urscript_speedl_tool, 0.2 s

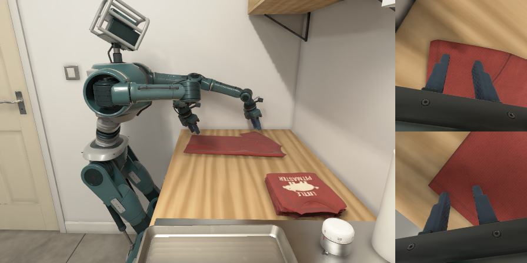R -21 449 1351, 35 87 35, 69 2 -72, 34. L 341 446 1405, 37 92 14, 34 1 -94, 35. Base. Camera 1329, 0 32 95, 100 1 0

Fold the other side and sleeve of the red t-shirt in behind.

speedl(in_tool([0.048, -0.065, 0.057, 0.00, 0.00, 0.00]), a=5) # right
rq_move(175) # right
speedl(in_tool([0.003, -0.058, 0.040, 0.00, 0.03, -0.01]), a=5) # left
rq_move(174) # left
set_base([0.000, 0.000, 0.00])
